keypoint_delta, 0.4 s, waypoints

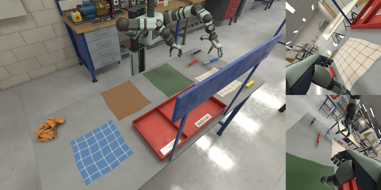R 237 589 992, 0 100 0, 100 0 9, 50, tips 12 8 105, 18 71 106, 3 70 105, -10 72 102. L 566 619 1044, 5 100 -8, -57 9 81, 81, tips 13 10 103, 18 -89 104, 3 -89 105, -11 -90 102. Base. Camera 770, -1 72 69, 100 1 0

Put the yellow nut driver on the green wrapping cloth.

R498500499505500500496500499t500500500i500500500m500500500r500500500 L498500498500499502500499502 B503511508
